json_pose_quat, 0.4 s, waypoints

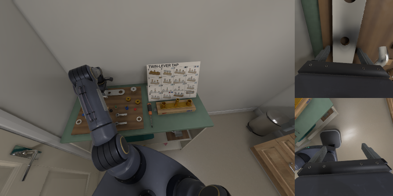R 331 -349 1287, 0 0 -100, 0 -100 0, 110. L 436 629 885, 0 0 -100, -86 -51 0, 85. Base. Head 25 52. Camera 40 33 1584, 56 26 -79, 43 -90 0
{"right": {"position": [0.331, -0.349, 1.287], "rotation": [0.000, -1.000, 0.001, 0.001], "gripper": 0.110}, "left": {"position": [0.436, 0.629, 0.885], "rotation": [0.001, 0.869, -0.495, 0.000], "gripper": 0.085}, "base": [0.000, 0.000, 0.000], "head": [0.442, 0.901]}

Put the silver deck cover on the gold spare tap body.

{"right": {"rotation": [0.001, -1.000, 0.001, 0.000]}, "left": {"rotation": [0.001, 0.867, -0.498, 0.001], "gripper": 0.047}}
